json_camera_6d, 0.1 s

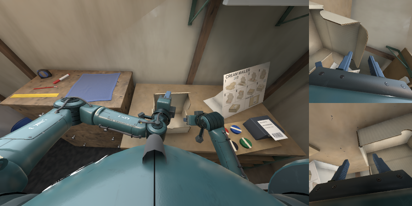R 215 97 595, -1 14 99, -100 -1 -1, 71. L 65 -20 489, 28 -53 80, 0 -83 -55, 48. Base. Head 0 49. Camera 606, 0 -66 -75
{"right": {"position": [0.215, 0.097, 0.595], "rotation": [-0.011, 0.990, -0.138, -1.000, -0.012, -0.006], "gripper": 0.071}, "left": {"position": [0.065, -0.020, 0.489], "rotation": [-0.959, -0.161, 0.235, 0.003, -0.832, -0.555], "gripper": 0.048}, "base": [0.000, 0.000, 0.000], "head": [0.000, 0.850]}

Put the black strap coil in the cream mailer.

{"right": {"position": [0.261, 0.121, 0.557], "rotation": [-0.250, 0.955, -0.157, -0.960, -0.225, 0.164], "gripper": 0.076}, "left": {"position": [0.067, -0.036, 0.473], "rotation": [-0.966, -0.067, 0.248, -0.012, -0.953, -0.303], "gripper": 0.048}, "base": [0.000, 0.000, 0.000], "head": [0.000, 0.850]}
